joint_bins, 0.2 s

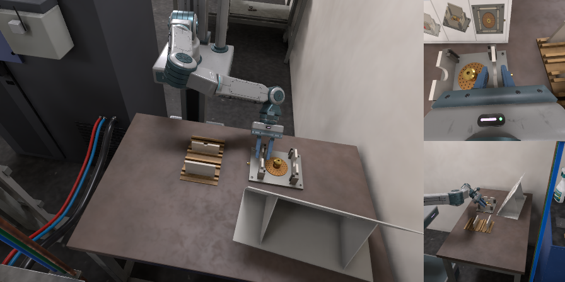R joints -7 84 73 104 48 -91 116, 522 409 881, 74 0 -68, 0 -100 0, 30. Torso joints 561. Base. Camera 1125 284 1624, -65 -7 -76, -17 98 5

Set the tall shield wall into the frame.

138 120 138 137 132 130 116 69 128 128 128 128
